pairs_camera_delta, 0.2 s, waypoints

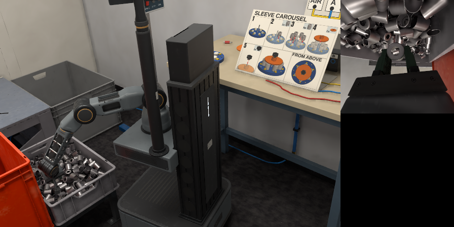R -599 334 1786, -12 44 89, -84 43 -33, 33. Base. Camera 1543, -9 -86 -50

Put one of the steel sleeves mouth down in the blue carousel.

position x=-3 y=-27 z=-6 rotation rx=-0.1 ry=+1.4 rz=+0.8 grip=-31 | base forward=+0 left=+0 turn_left=+0.0
